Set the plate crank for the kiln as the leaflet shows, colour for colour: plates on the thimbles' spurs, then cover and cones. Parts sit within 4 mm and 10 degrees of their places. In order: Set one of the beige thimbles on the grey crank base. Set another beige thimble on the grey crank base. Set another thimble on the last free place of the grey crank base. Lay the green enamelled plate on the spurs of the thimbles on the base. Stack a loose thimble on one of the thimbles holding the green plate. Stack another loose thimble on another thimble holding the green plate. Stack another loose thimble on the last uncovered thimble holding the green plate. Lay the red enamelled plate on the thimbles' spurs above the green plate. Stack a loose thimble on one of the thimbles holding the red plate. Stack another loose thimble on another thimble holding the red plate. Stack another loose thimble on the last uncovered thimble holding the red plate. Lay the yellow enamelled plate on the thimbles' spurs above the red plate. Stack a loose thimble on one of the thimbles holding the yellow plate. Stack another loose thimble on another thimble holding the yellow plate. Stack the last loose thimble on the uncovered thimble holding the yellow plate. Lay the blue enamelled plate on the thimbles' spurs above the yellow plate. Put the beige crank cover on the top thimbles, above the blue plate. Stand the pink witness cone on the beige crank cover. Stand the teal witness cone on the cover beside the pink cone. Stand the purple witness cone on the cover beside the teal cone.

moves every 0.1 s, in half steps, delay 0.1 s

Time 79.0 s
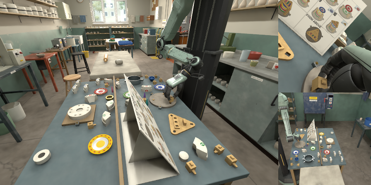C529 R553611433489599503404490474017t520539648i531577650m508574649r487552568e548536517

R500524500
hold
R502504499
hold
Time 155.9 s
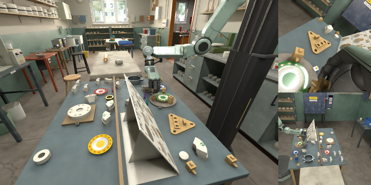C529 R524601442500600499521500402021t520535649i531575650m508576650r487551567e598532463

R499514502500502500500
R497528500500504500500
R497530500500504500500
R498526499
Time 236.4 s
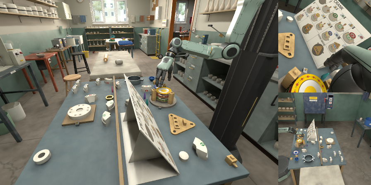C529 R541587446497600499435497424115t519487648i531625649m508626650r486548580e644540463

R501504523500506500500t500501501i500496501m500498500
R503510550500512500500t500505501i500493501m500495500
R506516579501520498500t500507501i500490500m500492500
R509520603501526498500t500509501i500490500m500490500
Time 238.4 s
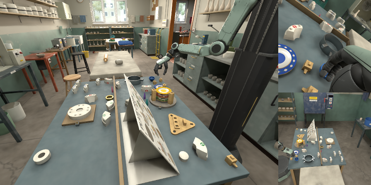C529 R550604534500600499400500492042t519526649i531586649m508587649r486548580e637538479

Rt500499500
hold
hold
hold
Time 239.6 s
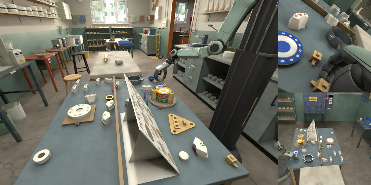C529 R550619534500600500400500491030t520533648i530582649m508583649r486549578e635537481

Ri501502501m500501501
hold
Rt500502500i500499500m500498500
Rt500506500i500495500m500494500
Rt500506500i500495500
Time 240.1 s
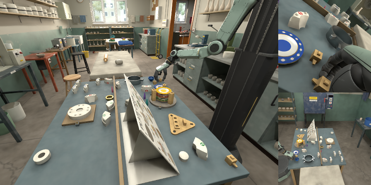C529 R550620534500600500400500491033t520530649i531583650m508583650r486548580e635537481

Rt500505500i500495500m500494500
Rt500505500i500495500m500494500
Rt500504499i500498500m500498499
Rt501511497i499496499m500496498r500500497
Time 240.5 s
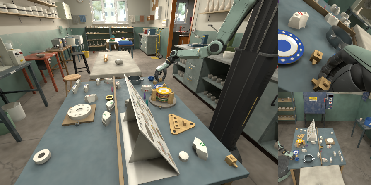C529 R550620534500600500400500491023t520535649i531577650m508577651r486548580e635537481

Rt501518494i499493497m499493496r500500496
R500496500t501518494i499492497m499492496
R500476500t501518494i499490497m499490496r500500497
R500452497r500500497
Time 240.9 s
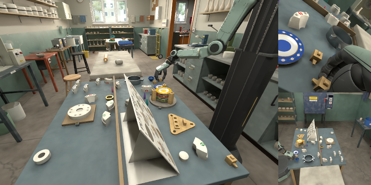C529 R550619534500600500400500491021t520537648i531577650m508577650r487548576e635537481

R499424487500502500500r500500497
R499406472500504500500t502518495r500501497
R497420440498508499500m500491497r500501497
R495444412498510499500
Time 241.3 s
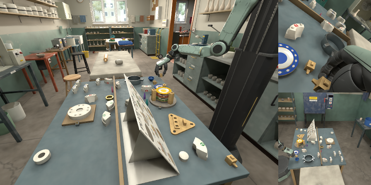C529 R550604531500600501400500493020t520537648i531577650m508576650r487549572e639538476

R494464394500512500500r500501497
R494476386500514500500
R494482386497514500500
R495482389497514500500r500502499
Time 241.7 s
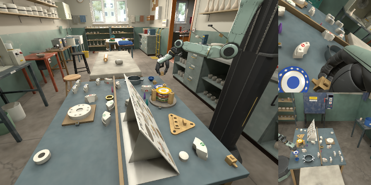C529 R548594509500600501400500503021t520537648i531577650m508576650r486550569e650540464

R493482395499514502500
R493484398499514502500
R495484402497512500500
R496484405497512500500
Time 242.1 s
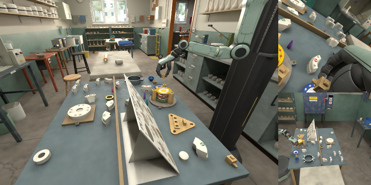C529 R547590485500600501401500514021t520537648i531577650m508576650r486552568e659540460

R494484414497512500500
R495488432498508499500
R499494454498504499500
R498496479
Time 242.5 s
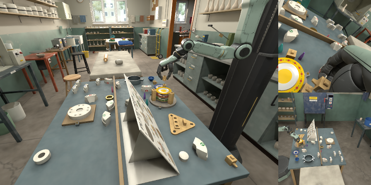C529 R546587466500600501402500522020t520537648i531577650m508576650r486552568e661540462

hold
hold
hold
R500500500
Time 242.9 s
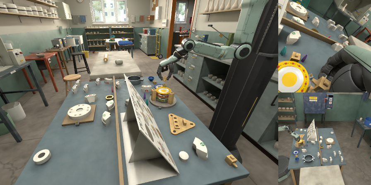C529 R545587464500600500403500523020t520537648i531577650m508576650r486552568e661540462

hold
hold
R503514500500500503500
R503528500500498503500
R503532500
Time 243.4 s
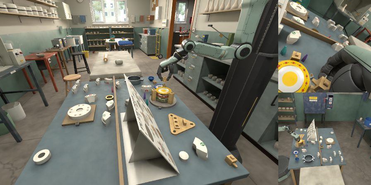C529 R546589464499600500403499522020t520537648i531577650m508576650r486552568e662540462

R502528501
R500522500
R500518500
hold
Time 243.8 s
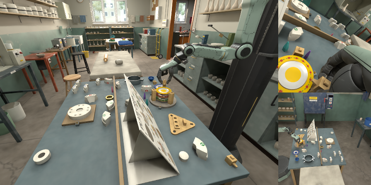C529 R546595464499600500402499522020t520537648i531576650m508576650r486552568e663540462

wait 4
Rt501509498i499495499m500495499
Rt500501500i500499500m500499500
Rt500499500i500501500m500501500
hold
Rt500500499i500501500m500501500
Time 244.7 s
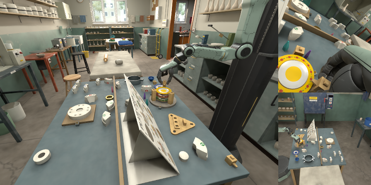C529 R546595464499600500402499522024t520535649i531578650m508578650r486552568e663540462

Rt500499500i500501500m500501500
Rt500495500i500505500m500505500r500500501
R500498500t500491500i500508500m500508500r500498505
R500486500t500491500i500508500m500508500r500497508
R500470500r500497508
R500454500t500498500r500499506
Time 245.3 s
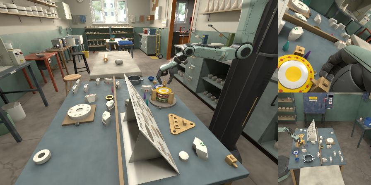C529 R546594464499600500402499522040t519527649i531586650m509585650r487550573e663540462

R500442500r500500504
R500450500i499500500r500500502
R500466500
R500482500r500500501
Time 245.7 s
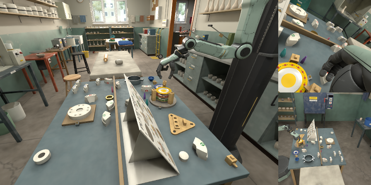C529 R546583464499600500402499522044t519524649i531587650m509587650r487549579e662540462

hold
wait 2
Rt500499500i500502500m500499499
Rt500491502i498511502m499489494
Rt500478502i495524502m498471473
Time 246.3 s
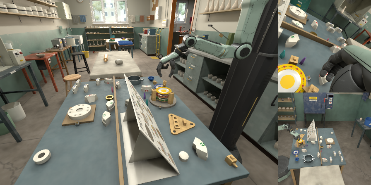C529 R546581464499600500402499522044t519524649i530588650m509587650r486549580e662540462

Rt500469499i491530499m499470455
Rt501474498i493524497m500479452
Rt500483497i494514496m501493472
Rm501499487
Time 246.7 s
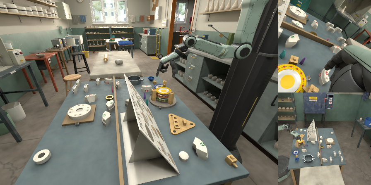C529 R546581464499600500402499522073t519495649i522620650m507554605r486549580e662540462

Rm501500494
Rm500500496
Ri500499500
R498506513503496500500t500504501i500495501
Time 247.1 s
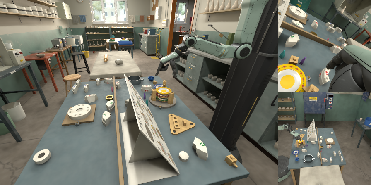C529 R546581464499600500402499522081t519487647i520622649m508552590r486549580e662540462

R492514534507492498500t500507501i500493500
R483526560512486497500t501510501i500494499
R478536583515478496500t500510500i500495498
R477540595518474496500t500510500i500494499
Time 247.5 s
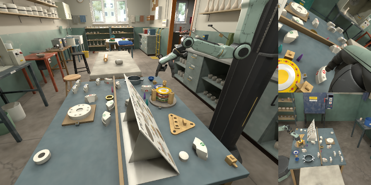C529 R544584471501600505401500515069t520494649i520612651m508552590r486549580e659540461

R476542599520474497500t500510500i500492500
R477542602520474497500t500511500i500490500
R478542601521474498500t500511500i500489500
R479540599520474500500t500511500i500489500
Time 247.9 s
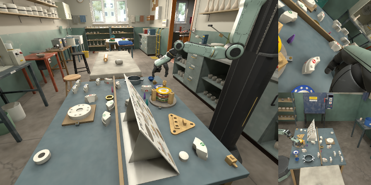C529 R539594494502598519400502495051t520507649i520603650m508552590r486549580e650540463

R479540596519474501500t500510500i500489500
R483532580516478502500t500510500i500495500
R488522556512484501500t500508500i500495500
R493512530509492502500t500503500i500496500
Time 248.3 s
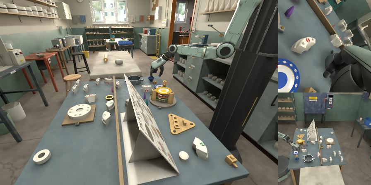C529 R535602515497595531403504477032t520520649i520590650m508552590r486549580e641539468

R498504509504498501500t500503500
Ri500497500m500500499r500500499
Rt500499500i499500500m500501500r500499500
Rt500500499
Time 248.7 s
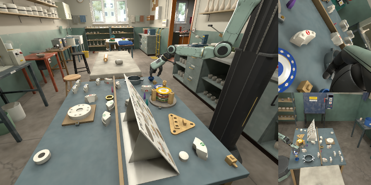C529 R534604519495594534404505473025t519525649i520587650m508552589r486549580e639539470

Rt500501500m500500501
Rt500501500i500499500
Rr500501500
Ri500499500
R500512500t500503500i500496500
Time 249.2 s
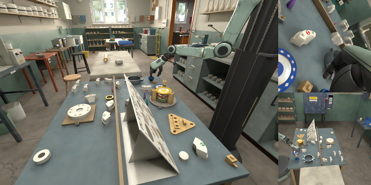C529 R534604519495594535404505473025t520525649i520587650m508552590r486548580e639539470

R500530500t500504499m500500499r500500499
R498546499t500499500i500499500m500501500r500499500
R498552499t500499500i500499500
R500546500t500505500i501493499m500500499r500500499
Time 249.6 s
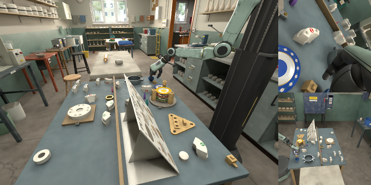C529 R534610519495594534404505473021t520528648i520584650m508552589r487548579e638539470

R500532500t500501500i500499500m500500501r500501500
R500516500t500502500i500497500m500499500
Rt500499500i499503500m500500501r500500501
hold
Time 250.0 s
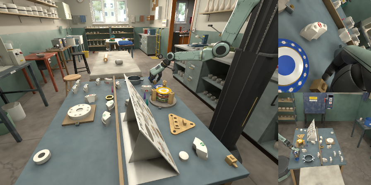C529 R534617519495594534404505473019t520529648i520582650m508552589r486549580e637539471

hold
hold
Rt500503500i500496500
Rt500504500
hold
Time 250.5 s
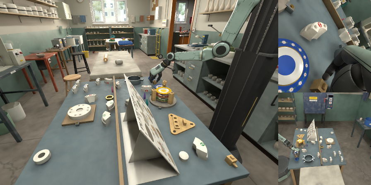C529 R534617519495594534404505473018t520530648i520582650m508552590r487548580e637539471

Rt500503500i501496500
Rt500503500
Rt500503500i501496500
Rt499500500i500499500
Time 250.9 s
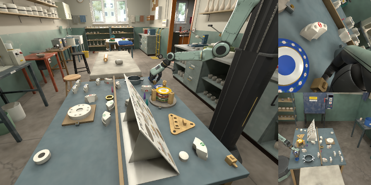C529 R534617519495594535404505473013t520533648i521578650m508552590r487548580e637539471

Rt500506498i500494498m500500498r500500498
Rt501512497i501489497m500499496r500500496
Rt502514496i502487496
R500484500t501513497i502487497m500500496r500500496
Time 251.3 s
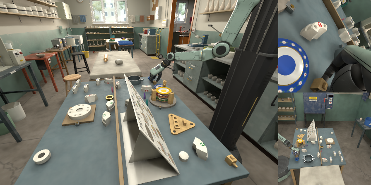C529 R534617519495594534404505473009t519535648i521576649m508552587r487549577e637539471

R500460500500498500500m500500496r500500497
R503432490500490500500m500500496r500500497
R507410478498480499500i502487496m500500496r500501497
R511412461500466497500
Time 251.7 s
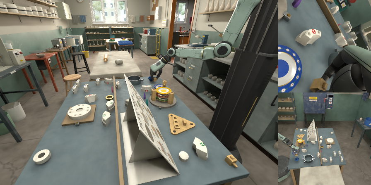C529 R534606518493594534405505468009t519536648i521576650m508552582r487549573e639539470

R515432446500452500500m500500496r500501497
R516452437500446500500
R517468436498444499500m500501497r500501497
R517474433498442499500
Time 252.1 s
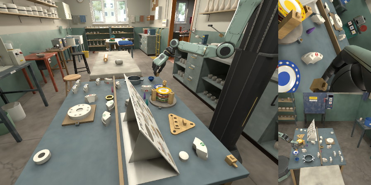C529 R537592506482593531423505437009t519535648i521575650m508552578r486550570e642539468

R518476431498442499500
R519476427498442499500m500501499r500501499
R518474421497442498500
R520470413497442498500
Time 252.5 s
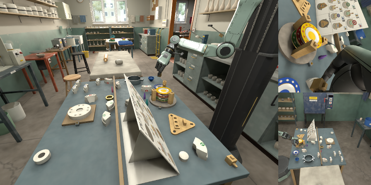C529 R541587489471593520457506410010t519535648i521575650m508554576r486551568e642539468

R522470407498442499500
R524476401498442499500
R525484395497442498500
R527494393497442498500
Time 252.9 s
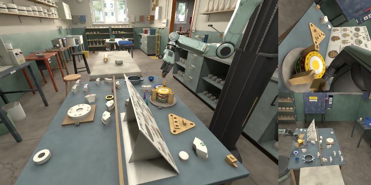C529 R545581468466594505500506400010t519535648i521575650m508554576r486551568e640539467

R525504392498442499500
R524514393498444499500
R524520396498444499500
R520518415498454499500
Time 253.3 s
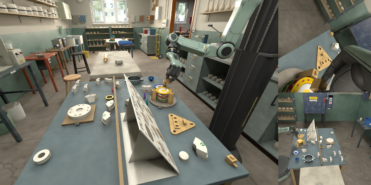C529 R550582444467594491541506409010t519535648i521575650m508554576r486551568e637539465

R513514438498468499500
R509508464497480500500
hold
R501500498
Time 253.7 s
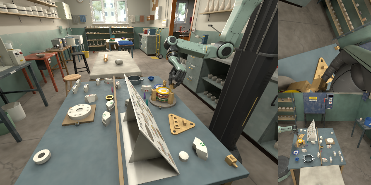C529 R553585432469594484560506420010t519535648i521575650m508554576r486551568e633538462

R500500500498500499500
hold
hold
hold
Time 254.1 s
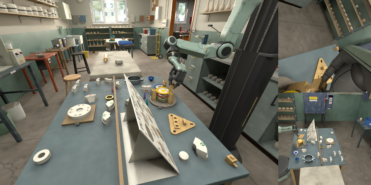C529 R553585432470594483560505420010t519535648i521575650m508554576r486551568e633538462

R498514499500504500500
R498528499500506503500
R500530500500504503500
R501526498
